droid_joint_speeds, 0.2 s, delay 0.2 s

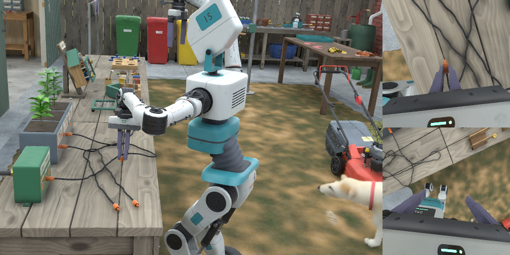R joints 169 12 -136 64 -18 115 -145, 342 -149 469, 0 0 -100, 0 -100 0, 128. L joints 95 93 -90 134 88 -105 151, 273 423 56, -8 20 -98, 93 37 0, 14. Torso joints 301. Base. Camera -698 1882 775, 39 -86 -31, -90 -43 6

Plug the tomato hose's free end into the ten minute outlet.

[0.02, 0.02, 0.00, 0.07, 0.00, -0.05, 0.01, 0.00, 0.29, 0.36, -0.19, -0.41, -0.30, 0.17, -1.84, 1.00, 0.012, 0.000, 0.000, 0.00]
